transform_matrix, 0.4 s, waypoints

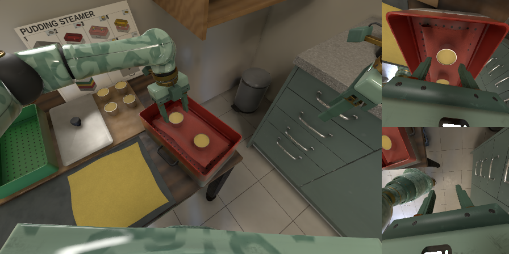R 404 -316 1040, 11 13 -99, 70 -71 -1, 50. L 485 64 903, -20 -15 -97, 63 -78 -1, 66. Base. Head 2 57. Camera 140 2 1351, 55 2 -84, 4 -100 0
right matrix: 0.701 0.704 0.115 0.404 0.692 -0.711 0.126 -0.316 0.170 -0.009 -0.985 1.040; gripper: 0.050
left matrix: 0.752 0.628 -0.198 0.485 0.611 -0.778 -0.146 0.064 -0.246 -0.011 -0.969 0.903; gripper: 0.066
base: 0.000 0.000 0.000
head: 0.036 0.993

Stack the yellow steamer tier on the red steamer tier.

left matrix: 0.760 0.626 -0.174 0.474 0.614 -0.780 -0.125 0.100 -0.214 -0.012 -0.977 0.963; gripper: 0.060
